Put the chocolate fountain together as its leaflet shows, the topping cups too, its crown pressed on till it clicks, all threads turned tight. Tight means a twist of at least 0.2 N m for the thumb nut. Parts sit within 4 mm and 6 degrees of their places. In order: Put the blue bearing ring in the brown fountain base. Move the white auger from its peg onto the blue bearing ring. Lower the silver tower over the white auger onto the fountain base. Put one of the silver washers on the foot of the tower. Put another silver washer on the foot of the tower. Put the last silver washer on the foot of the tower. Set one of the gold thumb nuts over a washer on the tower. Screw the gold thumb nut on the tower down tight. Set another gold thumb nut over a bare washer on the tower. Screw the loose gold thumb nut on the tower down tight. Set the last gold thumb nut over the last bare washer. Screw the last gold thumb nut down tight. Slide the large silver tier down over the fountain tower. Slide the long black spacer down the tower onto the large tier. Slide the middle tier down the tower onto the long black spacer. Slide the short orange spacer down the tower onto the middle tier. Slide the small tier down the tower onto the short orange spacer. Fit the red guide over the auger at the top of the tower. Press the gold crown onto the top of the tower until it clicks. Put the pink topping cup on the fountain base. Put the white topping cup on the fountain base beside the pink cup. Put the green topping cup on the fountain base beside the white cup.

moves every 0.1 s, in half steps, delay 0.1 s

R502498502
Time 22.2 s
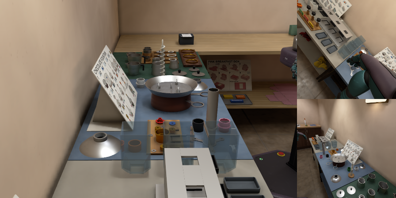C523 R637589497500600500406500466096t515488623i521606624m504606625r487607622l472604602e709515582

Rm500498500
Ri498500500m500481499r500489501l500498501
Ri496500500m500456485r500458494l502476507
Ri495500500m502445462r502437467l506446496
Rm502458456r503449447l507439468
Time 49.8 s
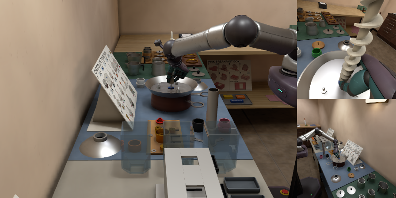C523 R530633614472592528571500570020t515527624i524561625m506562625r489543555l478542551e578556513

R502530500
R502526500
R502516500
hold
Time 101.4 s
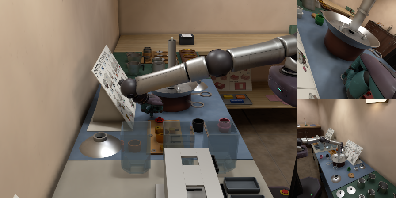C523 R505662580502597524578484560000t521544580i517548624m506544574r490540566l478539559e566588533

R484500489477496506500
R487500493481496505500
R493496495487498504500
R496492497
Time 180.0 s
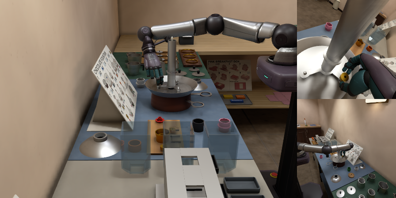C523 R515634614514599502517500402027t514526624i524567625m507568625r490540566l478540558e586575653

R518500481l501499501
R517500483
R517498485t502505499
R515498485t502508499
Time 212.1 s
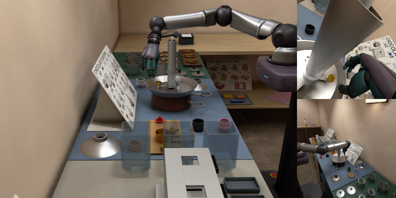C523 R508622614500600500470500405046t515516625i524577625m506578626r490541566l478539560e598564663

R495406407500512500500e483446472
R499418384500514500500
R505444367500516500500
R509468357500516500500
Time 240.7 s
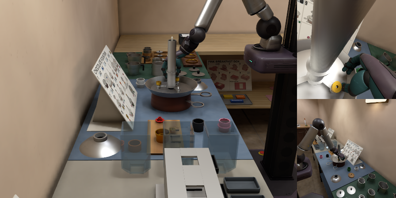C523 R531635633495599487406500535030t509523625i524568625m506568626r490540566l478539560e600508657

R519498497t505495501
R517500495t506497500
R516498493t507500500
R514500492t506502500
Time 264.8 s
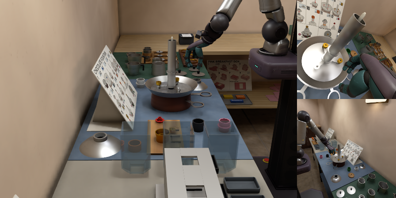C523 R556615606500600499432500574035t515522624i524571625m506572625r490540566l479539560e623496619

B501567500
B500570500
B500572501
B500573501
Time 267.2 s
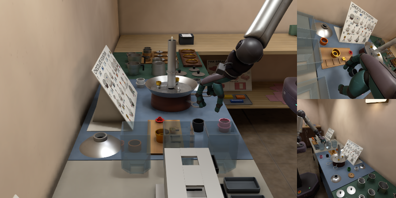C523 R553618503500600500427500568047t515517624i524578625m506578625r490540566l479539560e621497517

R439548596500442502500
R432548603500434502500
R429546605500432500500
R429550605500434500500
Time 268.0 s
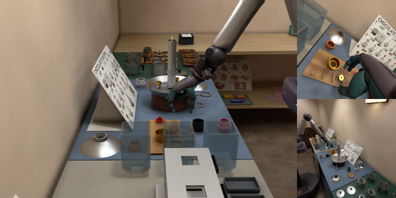C523 R533633531501600500401501514048t515516624i524578625m506579625r490540566l479539560e606506536

R472574542e471590633
R484566521e478578598
R492556509500498502500e481566570
R497538504e486544542
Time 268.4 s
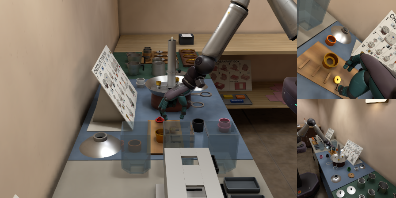C523 R527647539500600500400500501048t515516624i524578625m506579625r490540566l479539560e599522560

Re492524523
hold
hold
hold
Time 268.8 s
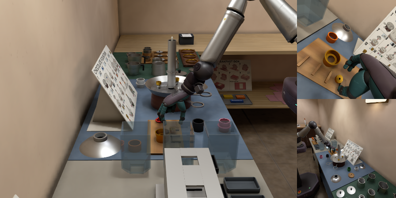C523 R526650540500600500400500500048t515516624i524578625m506579625r490540566l479539560e598525563

hold
hold
R502500498
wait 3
R502508498t500506500i500495500m500495500
R502518498
R502532500t500506500i500495500m500495500
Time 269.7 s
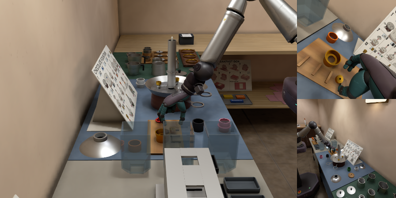C523 R526651539500600500400500500046t515517624i524577625m506578625r490540566l479539560e598526564

R502538500t500504500i500495500m500495500
R502536500t500504500i500496500m500495500
R502530498t500504500i500495500m501495500e494538529
Rt500504500i500495500m501495500e499528524
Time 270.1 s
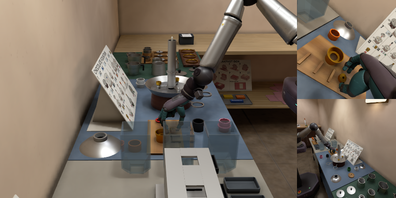C523 R526656539500600500400500500032t515523624i524570625m506571625r490540566l479539560e596531567

R502508500t500504500m500495500
Rt500504500i500495500m500495500
Rt500505500i500495500m500495500
Rt500500499i500495500m500499500
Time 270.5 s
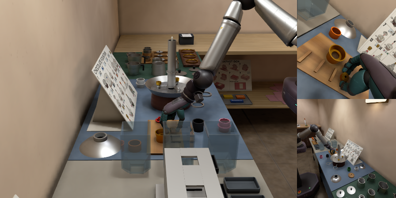C523 R526659539500600500400500500023t515528625i524565625m506565626r490540566l479539560e596534570

Rt500502499i499500500m500498499
Rt501509498i499498499m500496498r500500499l500501499
Rt501516496i499495498m499493497r500500497l500500497
Rt501516496i499493498m499493497l501500497
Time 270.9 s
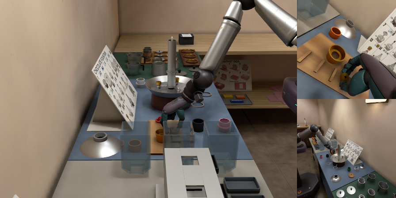C523 R526659539500600500400500500020t515529624i524563625m507563625r490540565l479539559e596535570

Rt501515496m499492497r500500497l501500497
Rt501515496i499492498r500500497l501501497
Rm500492497
R502490500t501516495r500500497l500500498
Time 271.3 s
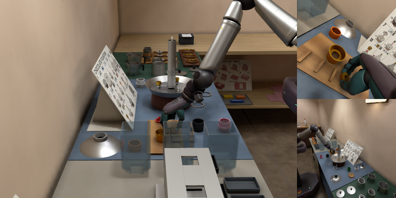C523 R526659539500600500400500500018t515530624i524562625m506563625r491540561l479540555e596535570

R502474500500498500500m500492497r500500497l500500498
R502456502500502500500i498492497l500500498
R501444504500508500500m500491497r499501498l500501498
R503438515500520500500e518434448
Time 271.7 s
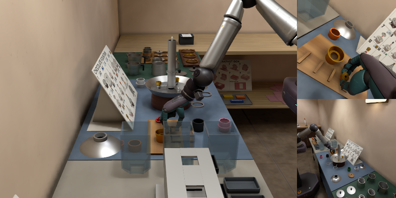C523 R526655540500600500400500501018t515530624i524562625m506563625r491540558l479540553e598529568

R505434529500536500500e518428434
R506432546500552500500r500501499l500501499
R508436556500564500500
R512440563500570500500
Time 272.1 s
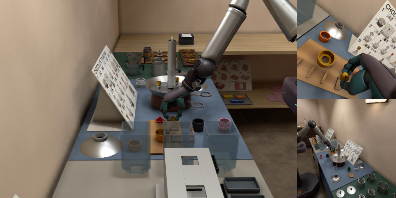C523 R527645544500600500402500520018t515530624i524562625m506563626r490541557l479541552e601518557

R514448566500574500500r500502499
R518452568500574500500
R519456571500574500500
R521460571500574498500
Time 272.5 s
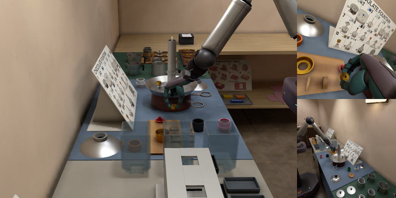C523 R529636555500600499418500557018t515530624i524562625m506563626r490543556l478541551e604512549

R523464572500574498500
R526466570500574498500
R527468570500574498500
R527470570500574498500
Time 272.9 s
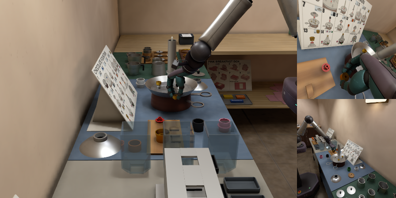C523 R531631565500600499443500582018t515530624i524562625m506563626r490543556l478541551e605511547

R527472570500574500500
R525476572500574500500e491512515
R526478570500572500500e488516518
R526480570500572498500e484520521
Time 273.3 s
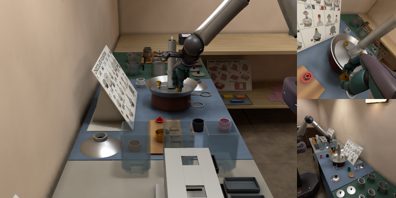C523 R536626578500600499485501599018t515530624i524562625m506563626r490543556l478541551e604512549

R524482568500572498500e480524521
R522488567500572498500e476530522
R518496566500570500500e471536525
R511506559502560500500e469540525
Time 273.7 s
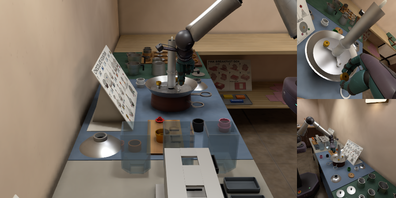C523 R539624589500600499525501597018t515530624i524562625m506563626r490543556l478541551e601516552

R505516550502546500500
R499528538500528500500
R494534531500514500500
R494532523
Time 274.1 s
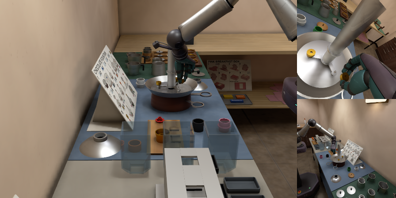C523 R539627597500600500548500588018t515530624i524562625m506563626r490543556l478541551e597522556

R493522513
hold
hold
hold
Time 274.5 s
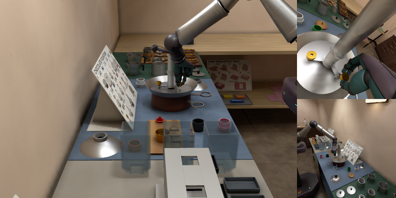C523 R538631599500600500549500587018t515530624i524562625m506563626r490543556l478541551e595524557

hold
R499498506
R496500511
R495500513
R496502511
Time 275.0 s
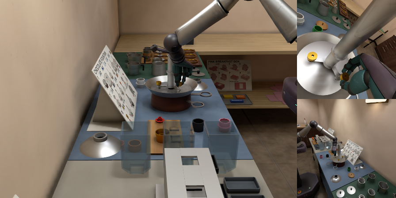C523 R538631600500600500549500587018t515530624i524562625m506563626r490543556l478541551e594525557

R496502509
hold
hold
hold
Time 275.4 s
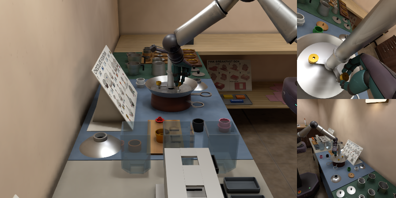C523 R537631602500600500549500587018t515530624i524562625m506563626r490543556l478541551e594526558

hold
R502504498
R502508498
R502512498
R502512498
hold
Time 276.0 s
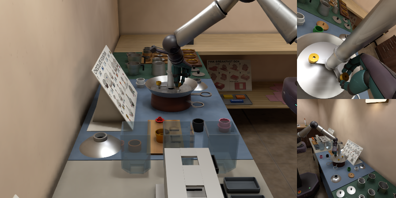C523 R537633602500600500549500587018t515530624i524562625m506563626r490543556l478541551e593527558

hold
hold
hold
R502500500500536500500
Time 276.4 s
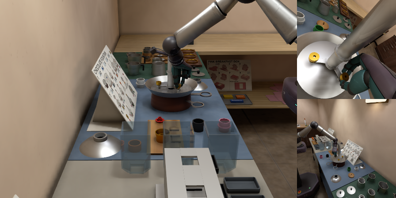C523 R537634601500600500549500587018t515530624i524562625m506563626r490543556l478541551e593527558

R502500500500572500500e467552514
R502500500500604500500
R502500500500614500500
R502500498498618500500t503517495m500491496
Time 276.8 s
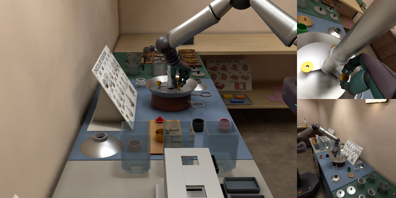C523 R537634602500600500577500564018t514530624i524562625m506563626r490543556l478541551e589533559

R502498498498618500500e469592535
R502498498498620500500
R502498498500614500500
R502498498500582500500
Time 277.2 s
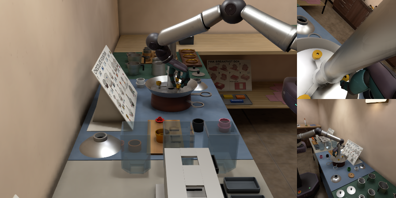C523 R537634602500600500600500504018t514530624i524562625m506563625r490543556l478541551e584546564

R502498498500546500500
hold
hold
hold
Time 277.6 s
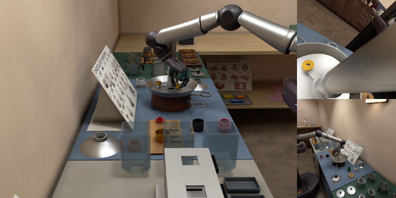C523 R537634602500600500597500476018t514530624i524562625m506563625r490543556l478541551e583553567

hold
R500498498500494500500t502509498i499496499m500495498
R501498496502482498500t501500500i500499500m500499500
R501498494506454499500t500498500i500502500m500502500
R501498494512428500500t500496500i500504500m500504500e504438466
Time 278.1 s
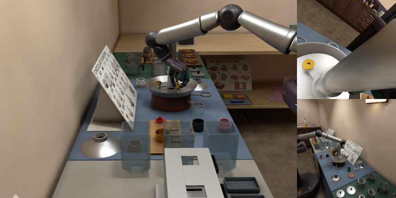C523 R537634602500600501599500484021t515528624i524563625m506564626r490543556l478541551e583552566

R501498494514406501500
R503498494516398503500
R505496495515394505500m500502500r500499501l500499501
R505496495515400507500t500501500i500501500m500501500r500499502l501498503e538408462
